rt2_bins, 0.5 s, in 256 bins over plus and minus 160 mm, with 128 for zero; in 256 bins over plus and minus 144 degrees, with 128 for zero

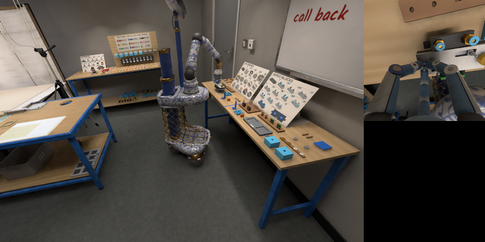R 314 324 803, -1 1 -100, -32 -95 -1, 9, tips 0 -12 146, 11 6 146, -11 7 146. Base. Camera 325 -1431 1392, -22 82 -53, 97 21 -9

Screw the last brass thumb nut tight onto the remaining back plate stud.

0 128 128 128 128 128 116 234 128 128 128 128 129 129 128 128 128 128 128 128
